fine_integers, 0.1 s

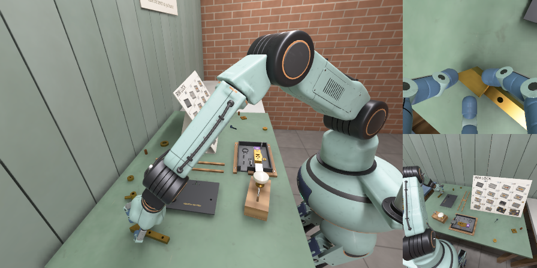R 595 317 39, 52 -9 -85, -84 15 -53, 30, tips 0 -23 147, 20 12 147, -20 11 147. Base. Camera 317 599 524, 21 -85 -49, -98 -21 -6
59478,31662,3889,-17431,20893,-5885,3048,0,-2306,14693,2033,1178,14652,-2026,1124,14668,0,0,0

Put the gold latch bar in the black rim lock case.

59456,31673,5275,-17152,21253,-5528,3029,0,-2325,14697,2008,1150,14640,-2000,1170,14651,-22,13,-3
